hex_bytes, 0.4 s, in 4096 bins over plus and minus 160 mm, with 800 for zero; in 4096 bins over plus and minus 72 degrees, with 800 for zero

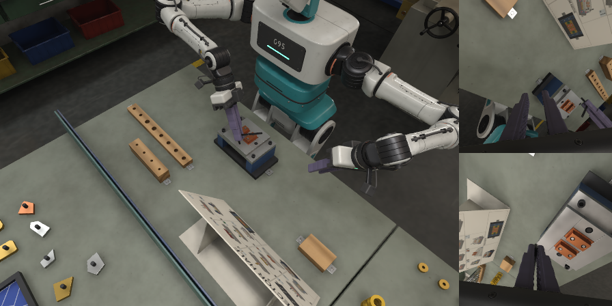R 37 818 646, 27 84 -48, 46 33 83, 6. L 261 773 491, -38 86 35, -92 -37 -11, 26. Base. Camera 983, 1 82 58, 100 -1 0

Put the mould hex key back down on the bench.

85781A7CC848757467FFF456B94AFD73076BAE0CC1800800800
